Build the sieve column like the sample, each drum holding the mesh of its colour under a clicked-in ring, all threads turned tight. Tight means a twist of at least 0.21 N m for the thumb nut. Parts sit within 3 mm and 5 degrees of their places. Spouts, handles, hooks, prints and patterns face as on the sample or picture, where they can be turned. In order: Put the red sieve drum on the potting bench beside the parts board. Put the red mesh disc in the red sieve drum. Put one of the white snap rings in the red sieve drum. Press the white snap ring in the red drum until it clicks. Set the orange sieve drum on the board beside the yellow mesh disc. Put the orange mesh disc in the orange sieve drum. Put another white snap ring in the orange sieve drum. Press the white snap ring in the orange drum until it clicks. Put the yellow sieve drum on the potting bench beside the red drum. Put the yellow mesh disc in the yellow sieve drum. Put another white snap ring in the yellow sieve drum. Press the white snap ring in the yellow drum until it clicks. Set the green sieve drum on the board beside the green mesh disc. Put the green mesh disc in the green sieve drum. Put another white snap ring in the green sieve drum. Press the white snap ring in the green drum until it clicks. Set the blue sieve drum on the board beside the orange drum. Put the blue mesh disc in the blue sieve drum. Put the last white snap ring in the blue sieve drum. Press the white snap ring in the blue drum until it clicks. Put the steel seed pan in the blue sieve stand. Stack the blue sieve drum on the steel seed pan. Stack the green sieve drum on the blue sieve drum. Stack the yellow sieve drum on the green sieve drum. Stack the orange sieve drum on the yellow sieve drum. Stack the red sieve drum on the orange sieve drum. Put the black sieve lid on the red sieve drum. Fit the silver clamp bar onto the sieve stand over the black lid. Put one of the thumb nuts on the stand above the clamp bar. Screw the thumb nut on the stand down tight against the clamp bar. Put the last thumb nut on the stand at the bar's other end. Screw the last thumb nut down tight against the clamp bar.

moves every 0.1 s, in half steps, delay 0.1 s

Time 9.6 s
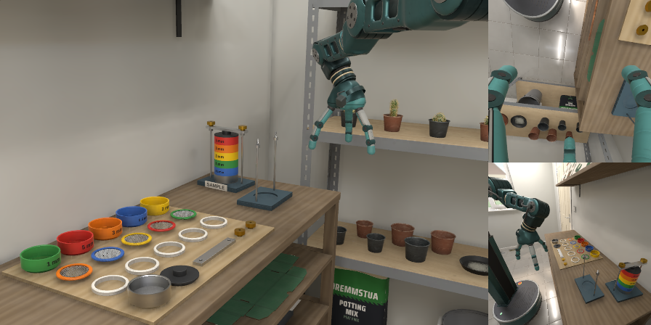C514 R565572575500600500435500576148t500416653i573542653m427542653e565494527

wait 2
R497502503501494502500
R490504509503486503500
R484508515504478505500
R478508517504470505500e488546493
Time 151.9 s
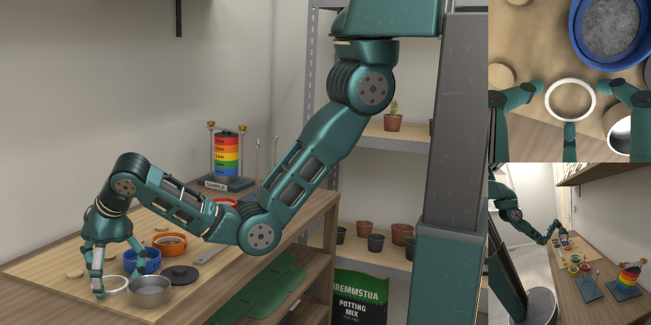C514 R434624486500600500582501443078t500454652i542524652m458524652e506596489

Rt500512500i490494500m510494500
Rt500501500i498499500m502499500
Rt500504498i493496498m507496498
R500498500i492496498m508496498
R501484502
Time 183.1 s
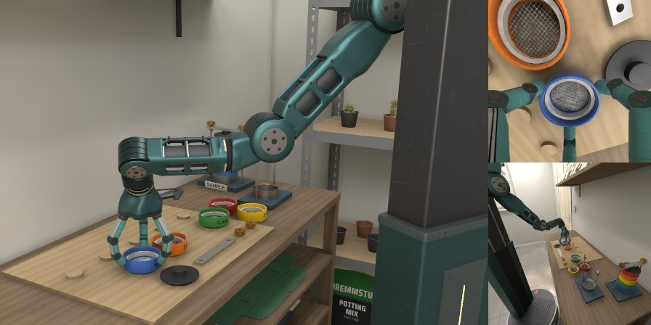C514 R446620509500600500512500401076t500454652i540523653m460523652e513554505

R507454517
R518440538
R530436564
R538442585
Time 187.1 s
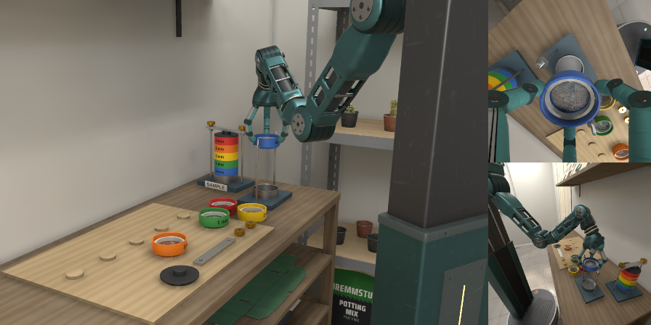C514 R518581631500600499496499400075t500454652i540523653m460523652e544558563

R500600500
R499592498
R499578498
R500558500
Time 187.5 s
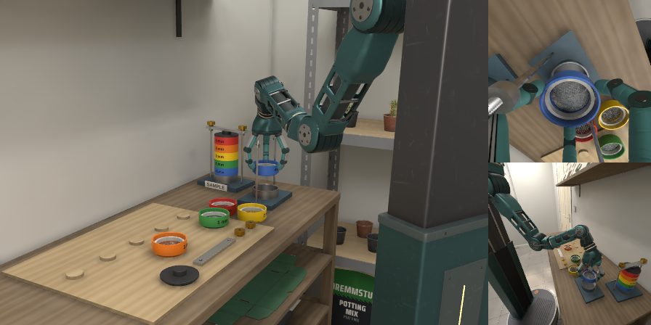C514 R518602631500600499496499400075t500454652i540523653m460523652e547562557

R500536500
R500524500
R500518500
R500512500
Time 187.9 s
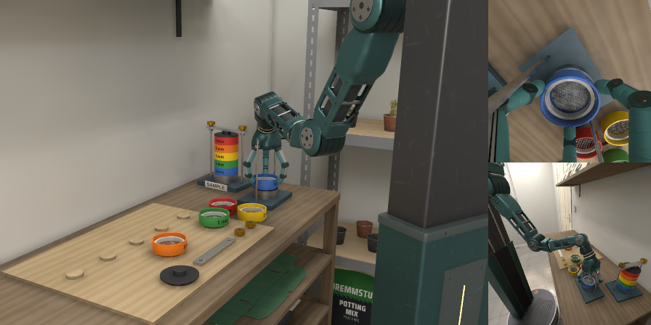C514 R518611631500600500496500400075t500454652i540523653m460523652e548564556

R500506500
R500502500
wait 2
Rt500506499i492495499m508495499
Rt500499500i499500500m500500501
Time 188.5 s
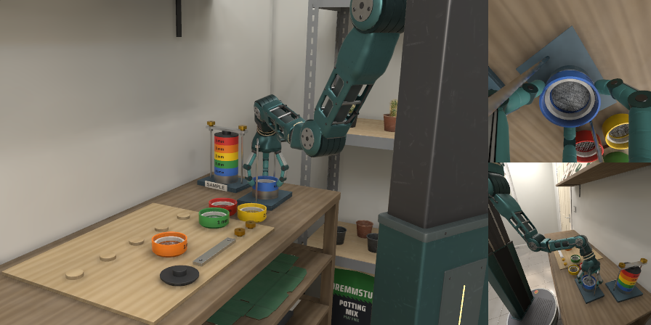C514 R518613631500600500496500400078t500453652i541524653m459524653e548564555

Ri501500500m499500500
Rt500498500i501501500m499501500
Rt500498500i502501500m498501500
Rt500497500i502501500m498501500
Rt500494500i505503500m495503500
hold
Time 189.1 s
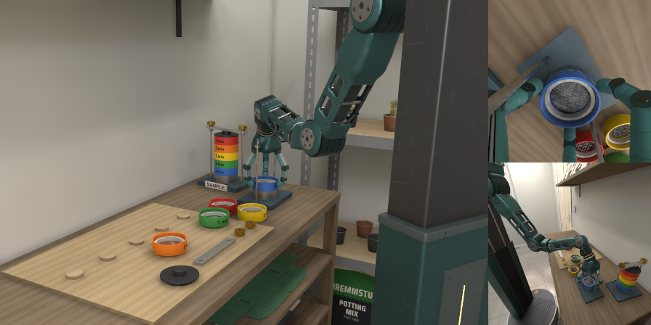C514 R518613631500600500496500400082t500450652i543525653m457525653e548564555

hold
hold
R500490500
R500474500
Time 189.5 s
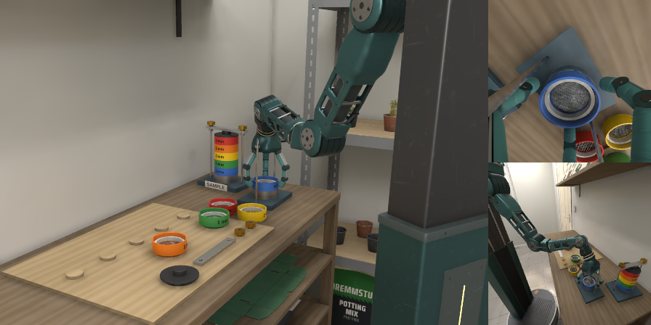C514 R518613631500600500496500400091t500446652i547527653m453527653e548564555

R498452499
R496430493
R487428477
R473442458
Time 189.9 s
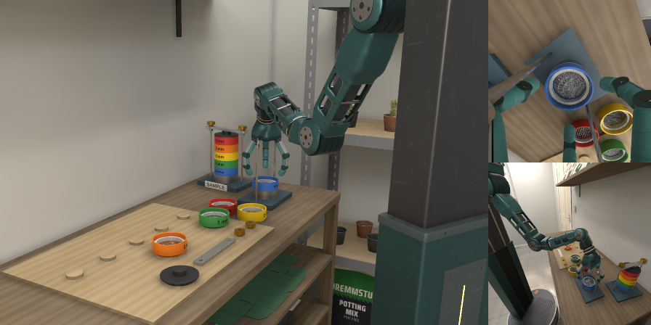C514 R518602630500600500496500400091t500446652i547527653m453527653e547563556

R460470437
R449496421
R442514413500504500500
R442524411500510500500
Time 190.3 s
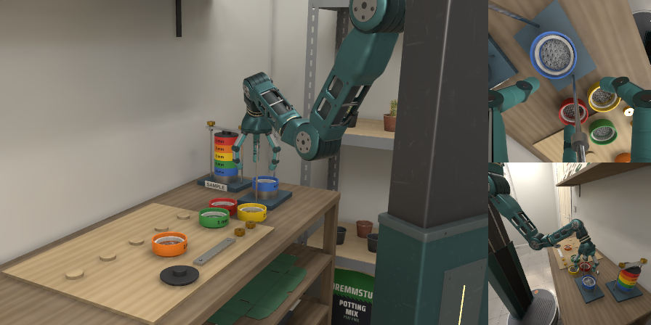C514 R508597616500600500496500400091t500446652i547527653m453527653e544565551

R442530411500516500500
R444532412498522501500
R445534414498526501500
R443536415498526501500
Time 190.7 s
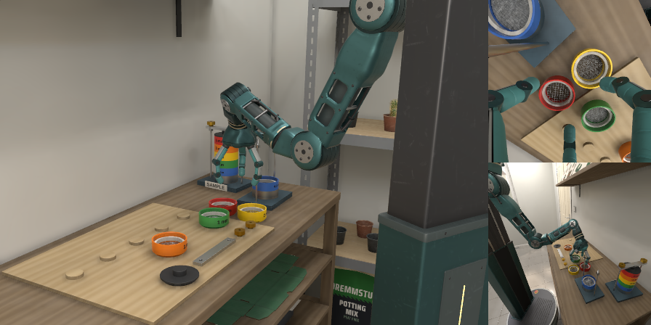C514 R496603597500600500483500401091t500446652i547527653m453527653e541568541

R445536416500524500500
R449534421500522500500
R455528434500516500500
R467522452498510501500
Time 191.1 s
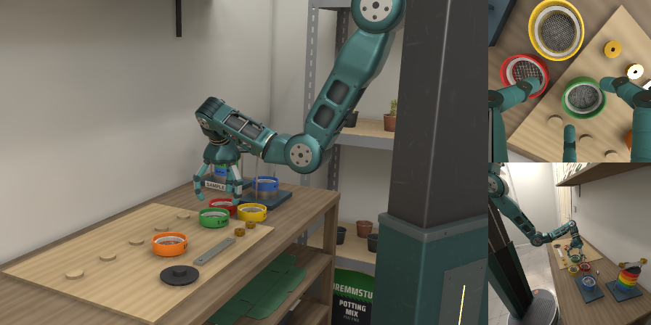C514 R485610580500600501467501406091t500446652i547527653m453527653e537568534

R481512472
R492506488
hold
hold
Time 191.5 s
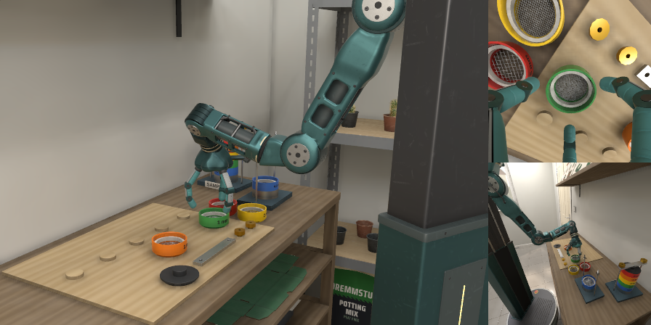C514 R481613575500600500464500407091t500446652i547527653m453527653e534567532

hold
R502514499
R501528498500498500500
R501536498
R500532500
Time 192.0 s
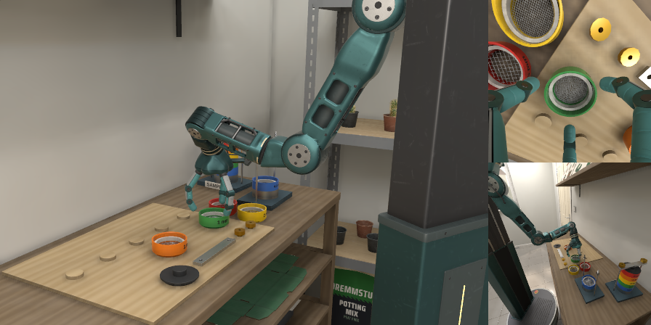C514 R482616575500600500465500406091t500446652i547527653m453527653e535567532

R500520500
hold
hold
hold
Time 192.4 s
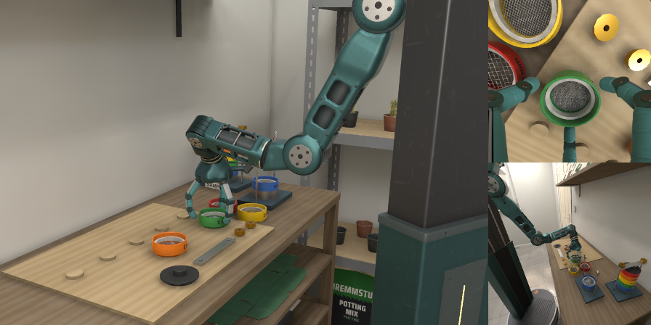C514 R482620575500600500465500406091t500446652i547527653m453527653e536568532

Rt500506500i495497500m505497500
Rt500511500i490494500m510494500
Rt500512500i490494500m510494500
Rt500511500i490494500m510494500
Rt500503499i495497499m505497499
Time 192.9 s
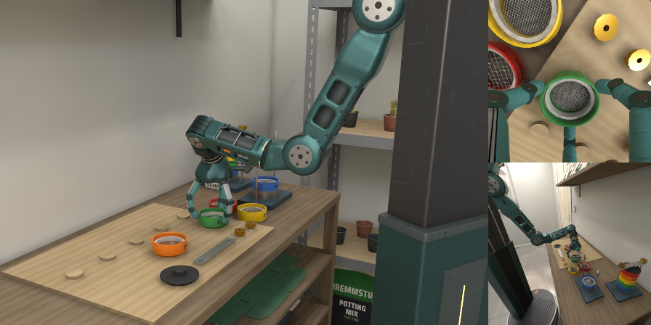C514 R482620575500600500465500406077t500454653i541524653m459524653e536568532

Rt500508498i488493497m512493497
Rt500512497i482490495m517490495
Ri483490496
R501492504
R502478508
R505460524500498500500
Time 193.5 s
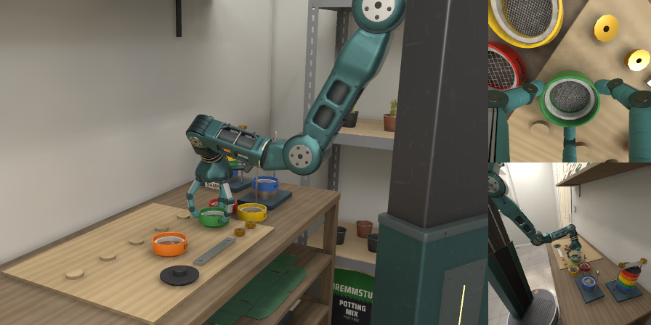C514 R482619575500600500465500406075t500454652i540523652m460523652e536568532

R510444545500496500500
R513434565500492500500
R516430573500490500500
R517428576500488500500
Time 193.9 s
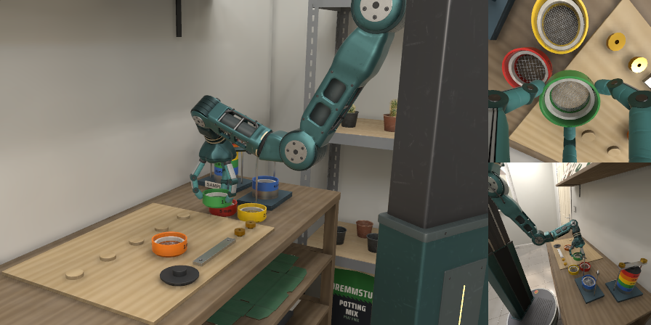C514 R484607585500600500469500405075t500454652i540523652m460523652e534566536

R517426576500488500500
R517424576500486500500
R516426574500486500500
R516428574502484499500
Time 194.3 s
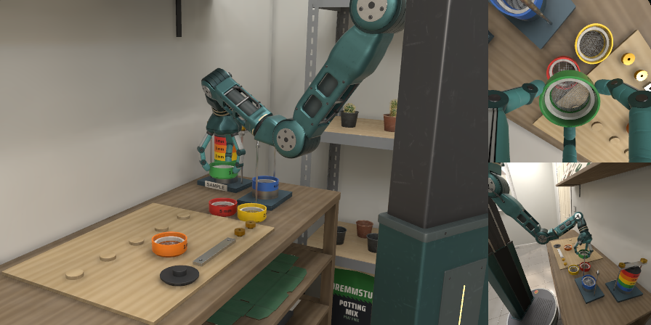C514 R488591601500600499478499402075t500454652i540523652m460523652e531562546

R519426576502484499500
R526428573500486500500
R539434572500486500500
R553442565502486499500
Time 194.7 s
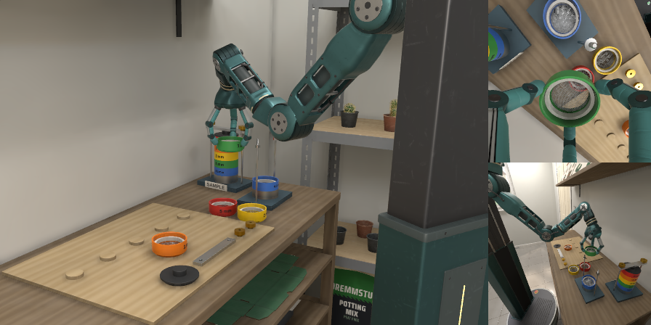C514 R492576617500600500489500401075t500454652i540523652m460523652e529554557

R570452558502488501500
R583466546501490502500
R590478533500490500500
R580490522
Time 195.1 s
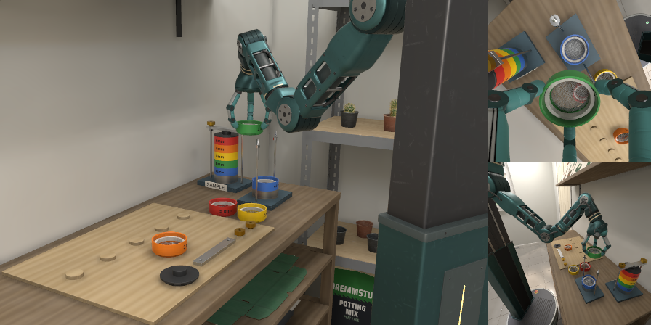C514 R508567628499600500498500400075t500454652i540523652m460523652e534551567

R558496514500496500500
R535500506
hold
hold
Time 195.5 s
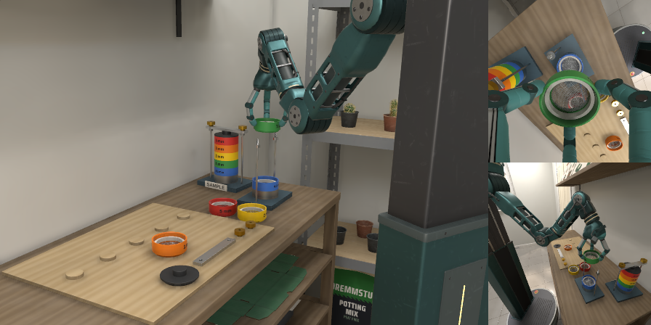C514 R519567631499600500501500400075t500454652i540523652m460523652e541553569

hold
hold
R500514500
R498532499
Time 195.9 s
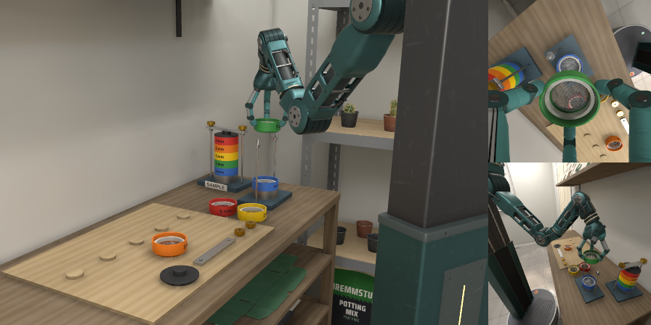C514 R518567631500600500500500400075t500454652i540523652m460523652e541553569

R498556499
R499574498
R500586500
R500590500
